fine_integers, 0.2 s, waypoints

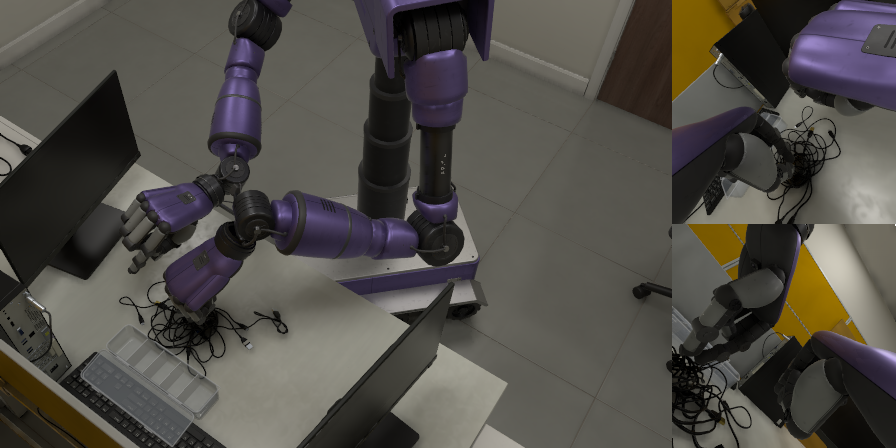R 752 455 867, 73 39 -57, 37 48 80, 0, tips 36 77 140, 30 84 218, 10 77 130, -17 70 116, -39 68 105. L 607 563 814, 0 0 -100, -97 -26 0, 0, tips 27 -74 214, 38 -95 217, 4 -76 116, -17 -71 104, -37 -71 94. Camera 471 1529 2286, -12 -62 -78, -98 17 2
75236,45488,86735,9482,21661,9758,0,3649,7699,14047,3040,8394,21800,1048,7654,12968,-1718,7000,11595,-3869,6771,10465,60684,56334,81446,24915,-19131,-58,0,2734,-7418,21427,3821,-9540,21652,388,-7569,11616,-1690,-7136,10367,-3702,-7128,9373

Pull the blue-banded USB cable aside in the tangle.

75242,45489,86732,9483,21661,9760,0,3646,7707,14053,3038,8385,21834,1044,7616,13016,-1695,6996,11558,-3846,6805,10484,60655,56327,81012,24912,-19132,-57,0,2638,-6296,21725,3474,-10416,21957,337,-7569,12121,-1690,-7139,10764,-3708,-7029,9721
